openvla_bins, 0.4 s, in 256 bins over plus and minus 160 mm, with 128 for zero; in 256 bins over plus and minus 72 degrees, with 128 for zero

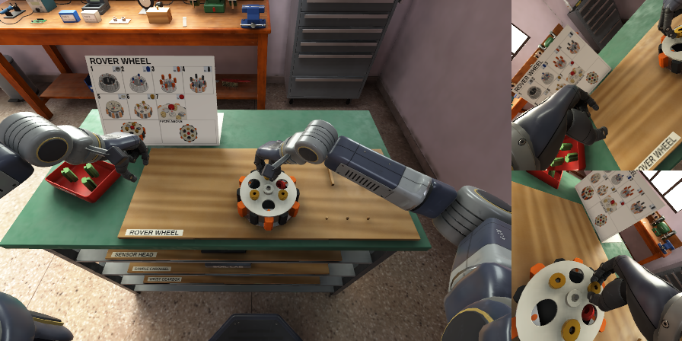R 36 10 678, 0 61 79, -65 -60 47, 17, tips 16 31 124, 24 63 125, 6 64 125, -9 40 60, -21 39 54. L -294 -4 591, 0 61 79, -26 76 -59, 23, tips 15 -20 125, 15 -73 126, 7 -44 74, -10 -40 66, -21 -39 60. Base. Head 0 52. Camera 638, 0 -61 -79

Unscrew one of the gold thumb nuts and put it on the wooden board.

128 128 128 128 88 76 7 128 128 128 128 128 128 128 128 128 128 128 127 127 129 127 128 128 128 128 128 128 62 128 128 128 128 128 128 128 128 128 128 128 128 128 128 128 128 128 128 128 128
